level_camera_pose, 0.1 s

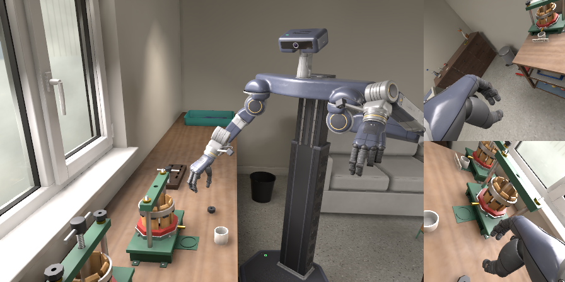R -40 575 1117, 1 100 0, -82 0 -58, 50, tips 15 14 124, 24 79 125, 6 79 126, -10 40 66, -21 39 59. L 422 331 763, 0 100 0, 56 0 83, 16, tips 15 -31 125, 24 -63 125, 6 -63 125, -10 -41 66, -21 -39 60. Base. Camera 735, 0 31 95, 100 -1 0
R490644529501600500418500442050t500500500i500500500m500500500r500500500l500500500 L606583441500600500556500583016t500500500i500500500m500500500r500500500l500500500 B500500500

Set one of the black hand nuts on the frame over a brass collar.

R495654534500600500418500442050l500500499 L606583441500600500556500583017t500499500m500499500
